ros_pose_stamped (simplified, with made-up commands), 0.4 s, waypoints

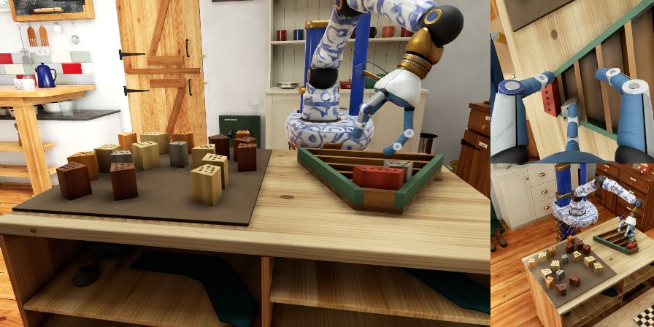R 623 69 129, 10 -48 -87, -65 64 -42, 75, tips 0 -40 146, 42 24 147, -41 25 147. Base. Camera 1318 -76 285, -94 -17 -30, -17 98 -2
pose: {position: {x: 0.6229, y: 0.0689, z: 0.1286}, orientation: {x: 0.346, y: -0.904, z: 0.248, w: 0.040}}
gripper: {position: 0.0749}
thumb: {thumb_x: 0.0000, thumb_y: -0.0397, thumb_z: 0.1461}
index: {index_x: 0.0420, index_y: 0.0245, index_z: 0.1468}
middle: {middle_x: -0.0412, middle_y: 0.0248, middle_z: 0.1470}
base: {forward: 0.0000, left: 0.0000, turn_left: 0.000}

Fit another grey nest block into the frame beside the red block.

pose: {position: {x: 0.6034, y: 0.0025, z: 0.1293}, orientation: {x: -0.039, y: -0.979, z: 0.184, w: -0.073}}
gripper: {position: 0.0757}
thumb: {thumb_x: 0.0000, thumb_y: -0.0398, thumb_z: 0.1462}
index: {index_x: 0.0420, index_y: 0.0245, index_z: 0.1467}
middle: {middle_x: -0.0422, middle_y: 0.0242, middle_z: 0.1468}
base: {forward: 0.0000, left: 0.0002, turn_left: 0.000}
